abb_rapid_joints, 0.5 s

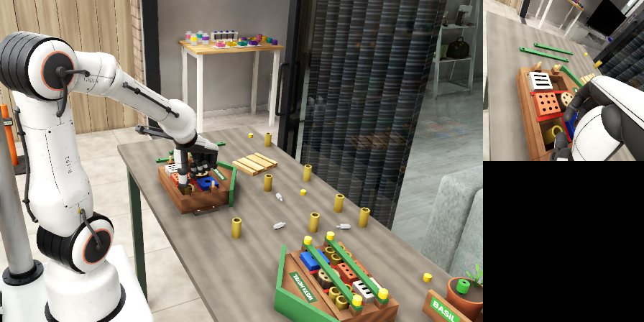R joints -33 -10 135 17 24 -38, 419 298 77, 0 1 -100, 69 72 0, 12, tips 24 44 155, 24 92 157, 9 62 105, -14 57 94, -31 56 84. Torso joints 453. Base. Camera 16 -785 720, 42 79 -44, 89 -45 4
MoveAbsJ [-33.2,-10.0,134.6,17.3,23.9,-38.1], vmax, fine, tool0;
g_MoveTo 11.6;
Set_thumb [24.1,43.8,154.7];
Set_index [24.5,91.5,156.9];
Set_middle [8.8,61.8,105.1];
Set_ring [-14.1,57.2,93.6];
Set_little [-30.7,55.6,84.2];
Set_torso [453.1];
Set_base [0.0,0.0,0.0];

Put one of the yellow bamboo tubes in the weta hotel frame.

MoveAbsJ [-33.5,-8.7,136.1,19.9,20.4,-39.2], vmax, fine, tool0;
g_MoveTo 11.5;
Set_thumb [24.1,43.1,154.2];
Set_index [24.4,91.1,156.8];
Set_middle [8.5,61.6,105.0];
Set_ring [-14.2,56.5,93.3];
Set_little [-29.9,55.7,83.9];
